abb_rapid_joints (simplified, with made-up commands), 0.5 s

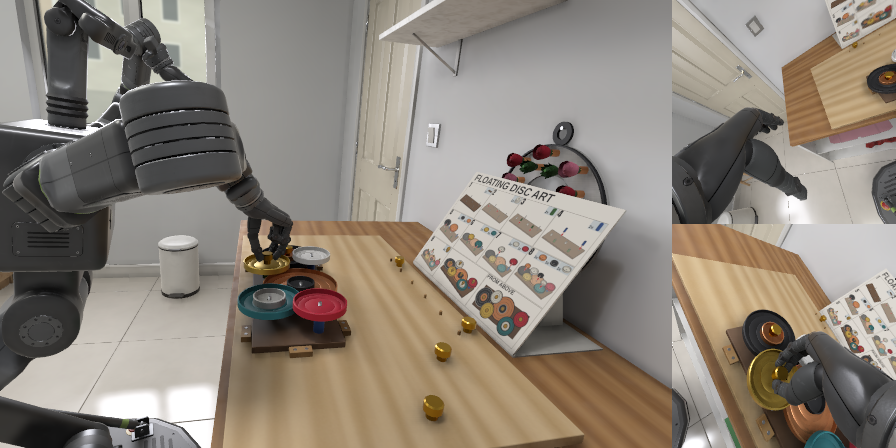R joints 133 60 -121 141 67 -60 71, 383 -168 83, -1 1 -100, 95 31 -1, 18, tips 15 30 124, 24 63 126, 6 63 126, -10 43 56, -22 42 51. L joints 149 65 -74 124 -66 110 -115, 280 249 348, 0 0 -100, -100 0 0, 96, tips 15 12 123, 21 -106 124, 4 -106 125, -13 -107 122, -28 -104 102. Torso joints 217. Base. Camera 158 -883 372, 46 84 -27, 89 -46 7
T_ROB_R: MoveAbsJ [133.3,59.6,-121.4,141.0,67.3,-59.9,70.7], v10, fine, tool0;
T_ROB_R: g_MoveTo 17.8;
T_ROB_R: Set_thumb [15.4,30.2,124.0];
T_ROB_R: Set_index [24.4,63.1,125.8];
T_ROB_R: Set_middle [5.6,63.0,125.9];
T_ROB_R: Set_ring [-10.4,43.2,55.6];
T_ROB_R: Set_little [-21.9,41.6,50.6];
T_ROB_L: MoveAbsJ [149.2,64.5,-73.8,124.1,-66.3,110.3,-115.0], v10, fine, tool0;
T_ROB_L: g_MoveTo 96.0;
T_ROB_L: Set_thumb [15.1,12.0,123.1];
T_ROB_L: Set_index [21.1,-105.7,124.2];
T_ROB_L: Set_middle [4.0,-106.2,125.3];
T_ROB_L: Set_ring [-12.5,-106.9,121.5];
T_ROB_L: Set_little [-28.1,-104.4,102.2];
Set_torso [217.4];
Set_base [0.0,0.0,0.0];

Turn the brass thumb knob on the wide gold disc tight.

T_ROB_R: MoveAbsJ [129.3,34.4,-115.3,135.0,80.1,-94.7,137.3], v300, fine, tool0;
T_ROB_R: g_MoveTo 3.0;
T_ROB_R: Set_thumb [17.7,49.5,117.8];
T_ROB_R: Set_index [22.2,51.5,122.6];
T_ROB_R: Set_middle [5.4,52.1,121.5];
T_ROB_R: Set_ring [-10.2,42.6,55.6];
T_ROB_R: Set_little [-21.3,41.1,51.5];
T_ROB_L: MoveAbsJ [149.1,64.6,-73.8,124.3,-66.4,110.2,-114.9], v10, fine, tool0;
